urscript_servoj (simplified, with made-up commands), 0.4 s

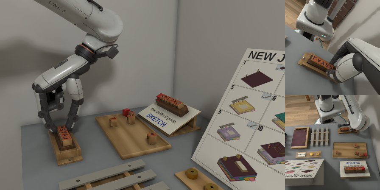R joints -5 23 91 -26 124 162, 489 87 52, -1 1 -100, -92 38 2, 7, tips 21 45 176, 23 82 178, 10 64 90, -15 60 80, -31 59 73. Torso joints 365. Base. Camera 223 -442 295, 72 64 -27, 66 -75 2
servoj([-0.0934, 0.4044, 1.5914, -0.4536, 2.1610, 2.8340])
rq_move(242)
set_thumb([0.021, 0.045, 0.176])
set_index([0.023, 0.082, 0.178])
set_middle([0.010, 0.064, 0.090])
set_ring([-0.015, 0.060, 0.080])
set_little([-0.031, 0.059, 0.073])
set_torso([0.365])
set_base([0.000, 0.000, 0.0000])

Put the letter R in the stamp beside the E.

servoj([-0.0935, 0.4058, 1.5924, -0.4530, 2.1596, 2.8335])
rq_move(235)
set_thumb([0.021, 0.042, 0.177])
set_index([0.022, 0.085, 0.178])
set_ring([-0.015, 0.061, 0.080])
set_little([-0.030, 0.059, 0.074])
